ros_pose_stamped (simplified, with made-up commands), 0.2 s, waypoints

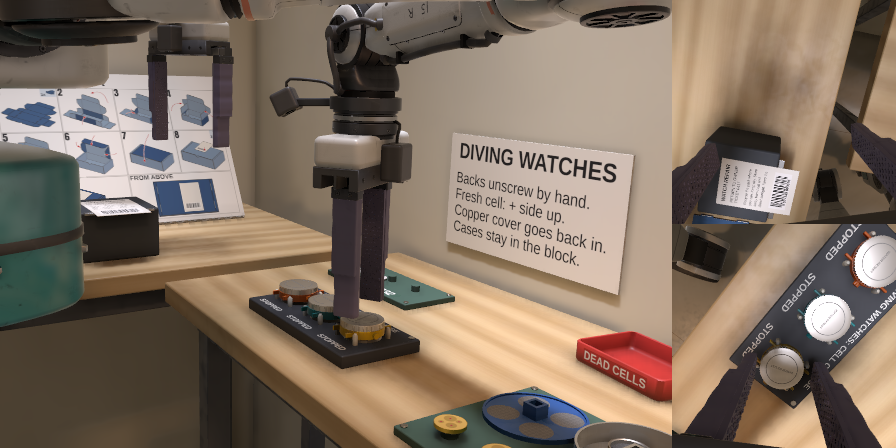R 381 -201 56, 0 -1 -100, 98 22 0, 53. L 526 234 181, 0 0 -100, 0 -100 0, 128. Base. Camera -191 -619 277, 77 61 -20, 62 -78 3
right_pose: {position: {x: 0.3811, y: -0.2013, z: 0.0559}, orientation: {x: 0.625, y: 0.780, z: -0.002, w: 0.003}}
right_gripper: {position: 0.0530}
left_pose: {position: {x: 0.5262, y: 0.2337, z: 0.1806}, orientation: {x: 1.000, y: 0.001, z: 0.000, w: 0.000}}
left_gripper: {position: 0.1280}
base: {forward: 0.0000, left: 0.0000, turn_left: 0.000}

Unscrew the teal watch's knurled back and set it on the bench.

right_pose: {position: {x: 0.3926, y: -0.1729, z: 0.0639}, orientation: {x: 0.632, y: 0.775, z: -0.002, w: 0.003}}
left_pose: {position: {x: 0.5263, y: 0.2339, z: 0.1804}, orientation: {x: 1.000, y: 0.001, z: 0.000, w: 0.000}}
base: {forward: -0.0002, left: 0.0001, turn_left: 0.000}
